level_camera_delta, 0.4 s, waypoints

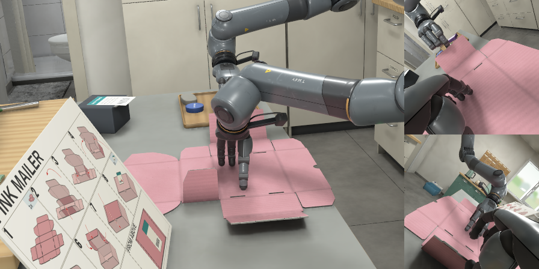R 53 471 1411, 1 93 -37, 6 -37 -93, 20, tips 17 23 105, 27 75 109, 6 44 75, -13 40 67. L 44 525 1174, -2 100 3, 5 3 -100, 96, tips 17 11 122, 29 -107 123, 6 -109 125, -18 -106 121. Base. Camera 1321, -2 35 94, 100 7 0

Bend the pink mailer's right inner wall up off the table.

R474490497512500500504t500496504i500499500m500500499r500500500 L501515499496500498491t499496501i500501500m500502501r500500500 B500500501
